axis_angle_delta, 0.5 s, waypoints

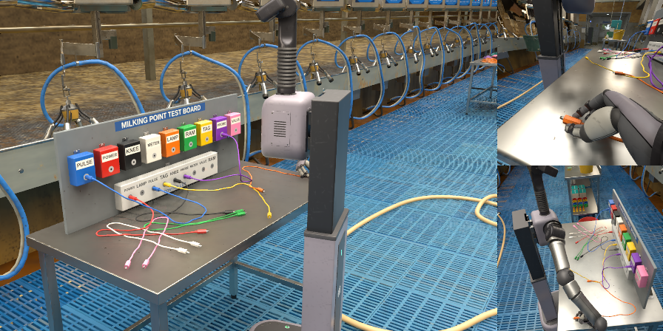R 64 -492 811, -66 26 -71, 36 93 0, 5, tips 14 25 105, 14 49 106, 5 37 62, -8 34 56. Base. Camera -410 1600 1530, 33 -90 -30, -94 -35 0

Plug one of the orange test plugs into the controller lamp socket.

position: -0.1 0.0 1.5; rotation: 0.12 -0.85 -0.52 0.1; gripper: 0.0; thumb: 0.1 2.5 -0.9; index: 0.4 -2.3 -1.1; middle: 0.0 0.0 -0.5; ring: 0.0 0.0 -0.4
base: 0.0 0.0 0.0
